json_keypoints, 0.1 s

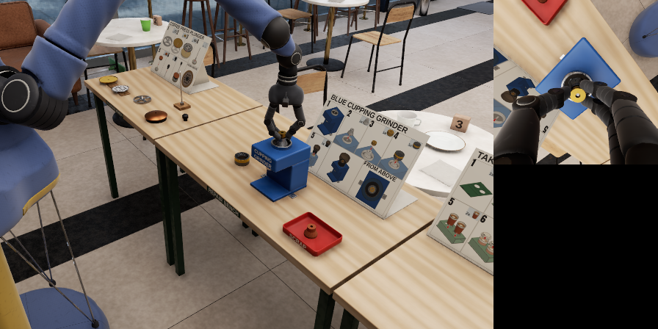R 522 -802 998, 0 0 -100, -18 98 0, 14, tips 0 -18 176, 15 17 178, -15 19 178. Base. Camera -725 -1130 1683, 79 29 -53, 36 -93 2
{"arm": {"points": [521.9, -802.4, 1118.5, 525.4, -819.1, 998.5, 519.2, -785.8, 998.5], "thumb": [0.0, -18.4, 176.1], "index": [15.2, 16.5, 177.6], "middle": [-15.2, 19.5, 177.8]}, "base": [0.0, 0.0, 0.000]}

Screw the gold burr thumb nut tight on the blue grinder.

{"arm": {"points": [521.8, -802.3, 1119.7, 520.7, -813.0, 999.8, 523.2, -793.0, 999.7], "thumb": [0.0, -0.3, 168.1], "index": [15.2, 3.7, 172.5], "middle": [-15.2, 6.1, 173.2]}, "base": [0.1, 0.2, 0.000]}
